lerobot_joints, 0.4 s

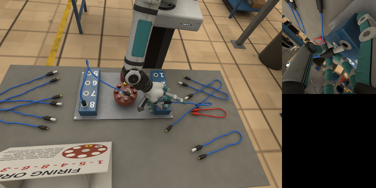R joints 16 50 107 61 56 117, 545 51 895, 6 74 -67, -100 8 0, 17, tips 0 -17 147, 90 -29 145, 9 14 146, -9 13 146, -90 -29 145. Torso joints 755. Base. Camera 926 -144 1537, -54 9 -84, -2 99 12
{"j1.pos": 16.2, "j2.pos": 49.6, "j3.pos": 107.4, "j4.pos": 61.5, "j5.pos": 56.3, "j6.pos": 117.1, "grip.pos": 11, "thumb_x.pos": 0.0, "thumb_y.pos": -17.0, "thumb_z.pos": 147.0, "index_x.pos": 89.7, "index_y.pos": -29.0, "index_z.pos": 144.7, "middle_x.pos": 9.5, "middle_y.pos": 14.1, "middle_z.pos": 146.3, "ring_x.pos": -9.1, "ring_y.pos": 12.6, "ring_z.pos": 146.2, "little_x.pos": -89.7, "little_y.pos": -28.9, "little_z.pos": 144.8, "t1.pos": 755.0, "forward.pos": 0.0, "left.pos": 0.0, "turn_left.pos": 0.0}

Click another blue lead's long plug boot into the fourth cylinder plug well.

{"j1.pos": 16.3, "j2.pos": 50.4, "j3.pos": 107.0, "j4.pos": 61.8, "j5.pos": 56.1, "j6.pos": 116.6, "grip.pos": 1, "thumb_x.pos": 0.0, "thumb_y.pos": -5.4, "thumb_z.pos": 141.0, "index_x.pos": 89.8, "index_y.pos": -29.1, "index_z.pos": 144.8, "middle_x.pos": 6.4, "middle_y.pos": 5.1, "middle_z.pos": 142.1, "ring_x.pos": -6.5, "ring_y.pos": 3.3, "ring_z.pos": 141.3, "little_x.pos": -89.8, "little_y.pos": -29.1, "little_z.pos": 144.8, "t1.pos": 755.0, "forward.pos": 0.0, "left.pos": 0.0, "turn_left.pos": 0.0}
